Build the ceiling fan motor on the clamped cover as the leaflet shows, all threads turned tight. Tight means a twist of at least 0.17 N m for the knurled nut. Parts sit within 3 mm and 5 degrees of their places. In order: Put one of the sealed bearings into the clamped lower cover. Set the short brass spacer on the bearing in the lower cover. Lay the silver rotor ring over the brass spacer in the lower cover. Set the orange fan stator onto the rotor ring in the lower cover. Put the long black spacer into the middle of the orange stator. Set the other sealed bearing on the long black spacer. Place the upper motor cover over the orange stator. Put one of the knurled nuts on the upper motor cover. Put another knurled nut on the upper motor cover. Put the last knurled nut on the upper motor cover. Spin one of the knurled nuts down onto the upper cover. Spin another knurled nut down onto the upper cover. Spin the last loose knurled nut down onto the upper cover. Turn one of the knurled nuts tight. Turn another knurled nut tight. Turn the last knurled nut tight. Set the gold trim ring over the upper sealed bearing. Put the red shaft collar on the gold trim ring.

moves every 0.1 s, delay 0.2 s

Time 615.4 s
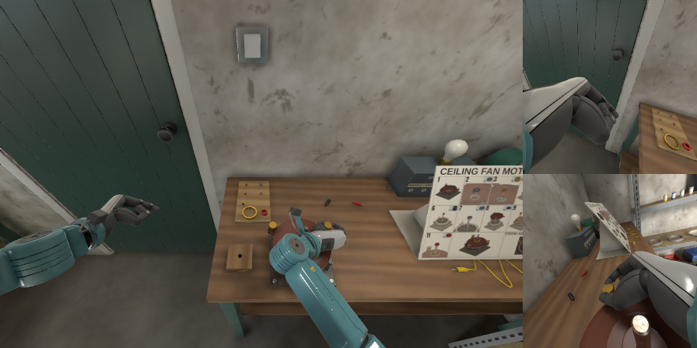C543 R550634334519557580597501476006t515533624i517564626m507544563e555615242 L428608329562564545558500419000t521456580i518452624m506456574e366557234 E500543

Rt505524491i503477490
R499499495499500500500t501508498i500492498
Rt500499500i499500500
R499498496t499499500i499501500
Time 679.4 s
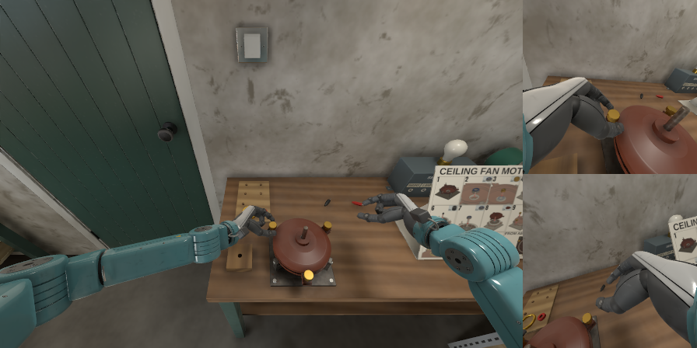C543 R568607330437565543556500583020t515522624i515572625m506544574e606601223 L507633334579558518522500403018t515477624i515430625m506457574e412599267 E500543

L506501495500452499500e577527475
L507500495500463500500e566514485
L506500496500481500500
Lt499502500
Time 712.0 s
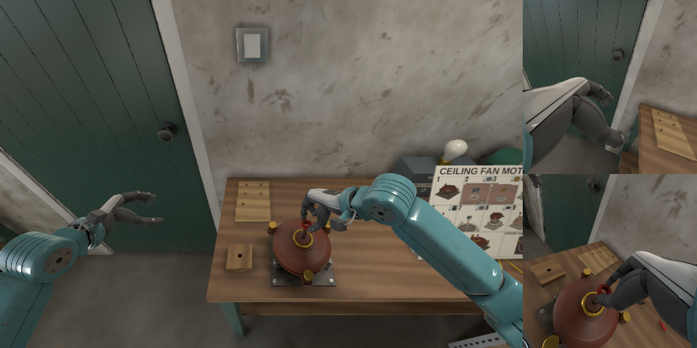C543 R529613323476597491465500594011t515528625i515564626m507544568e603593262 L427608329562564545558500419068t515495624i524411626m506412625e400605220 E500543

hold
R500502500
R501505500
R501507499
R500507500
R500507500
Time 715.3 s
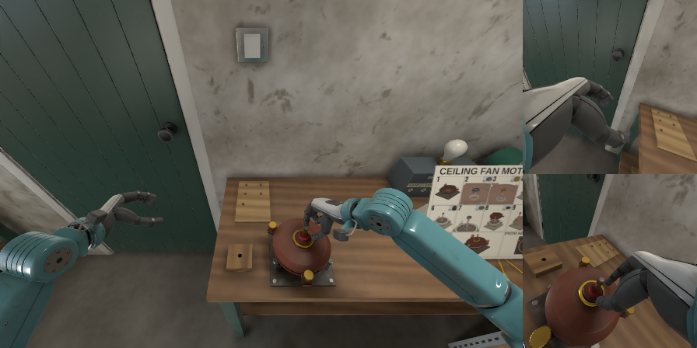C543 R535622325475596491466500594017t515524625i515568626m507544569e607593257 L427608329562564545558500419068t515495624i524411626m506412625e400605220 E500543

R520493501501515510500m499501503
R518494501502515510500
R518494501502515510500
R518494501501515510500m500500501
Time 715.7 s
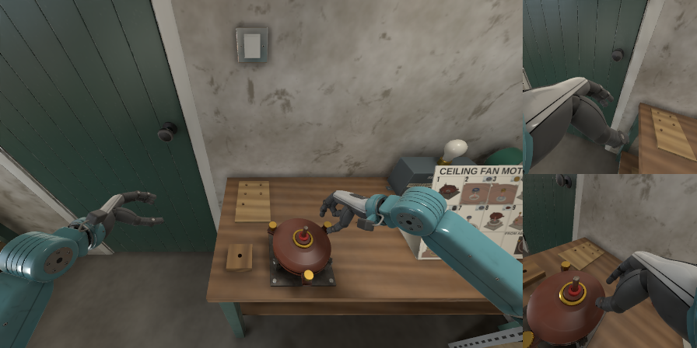C543 R546616327461592499486495599020t515522625i515572626m506543573e615590247 L427608329562564545558500419068t515495624i524411626m506412625e400605220 E500543

R518495501501516510500
R517495501502516511500
R517495501502515510500
R517494501501515510500
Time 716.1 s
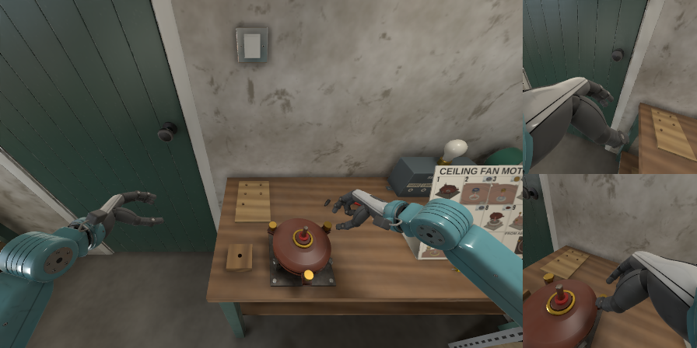C543 R553614328449585511510493599020t515522625i515572626m506543574e616591238 L427608329562564545558500419068t515495624i524411626m506412625e400605220 E500543

R517494501501515510500
R517495500502515510500
R517495500502515510500
R517494501501515510500
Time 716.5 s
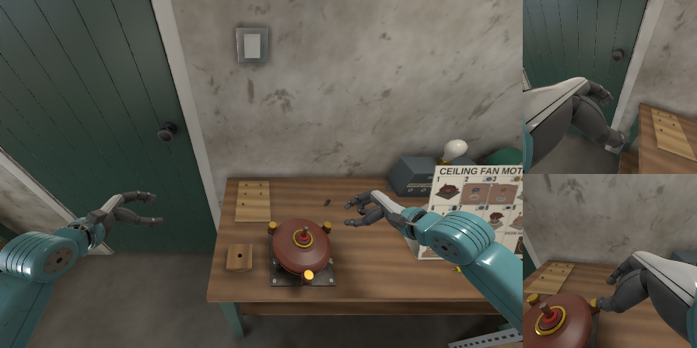C543 R559611329441577523529494595020t515522625i515572626m506543574e615593232 L427608329562564545558500419068t515495624i524411626m506412625e400605220 E500543

R516495501501515510500
R514496500501513509500
R509498500501508505500
R503499500
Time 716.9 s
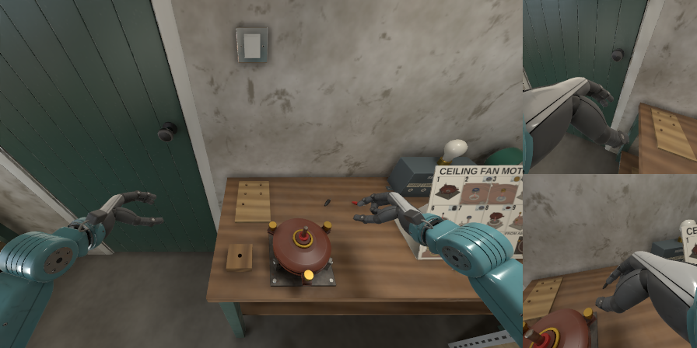C543 R567608330437567540552499585020t515522625i515572626m506543574e609598223 L427608329562564545558500419068t515495624i524411626m506412625e400605220 E500543

hold
hold
hold
hold
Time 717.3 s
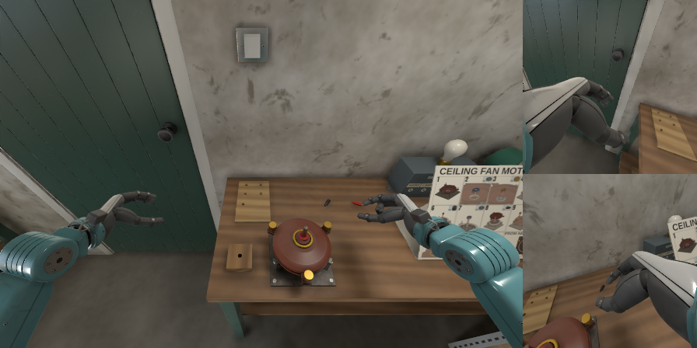C543 R568608330437565543556500583020t515522625i515572626m506543574e608599223 L427608329562564545558500419068t515495624i524411626m506412625e400605220 E500543

hold
hold
hold
hold
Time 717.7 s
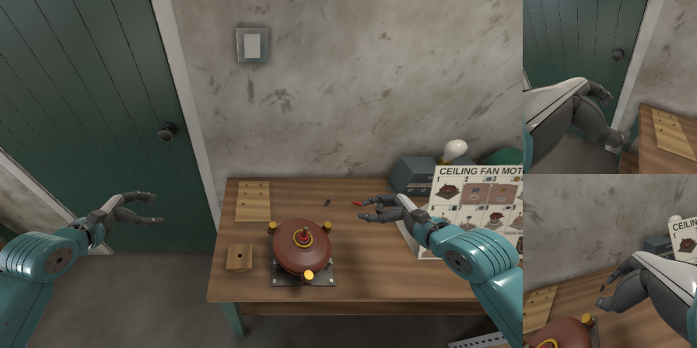C543 R568608330437565543556500583020t515522625i515572626m506543574e608599223 L427608329562564545558500419068t515495624i524411626m506412625e400605220 E500543

hold
hold
hold
hold
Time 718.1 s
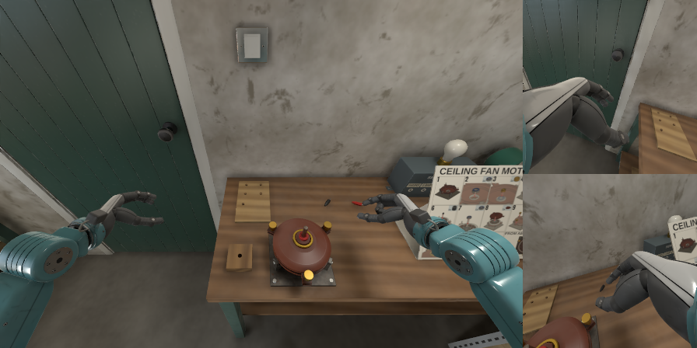C543 R568608330437565543556500583020t515522625i515572626m506543574e608599223 L427608329562564545558500419068t515495624i524411626m506412625e400605220 E500543

done
